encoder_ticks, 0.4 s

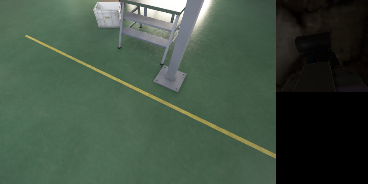R joints -8 29 9 20 -3 5 -61, 521 -17 502, -1 0 -100, 81 -59 -1, 41. Torso joints 6. Base. Camera 4478 209 1442, -53 2 -85, 7 100 -3
1952,2380,2151,2273,2016,2100,1354,41,6,0,0,2048

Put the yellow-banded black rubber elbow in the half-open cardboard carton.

1990,2430,2106,2236,2136,2100,1290,31,6,0,0,2048
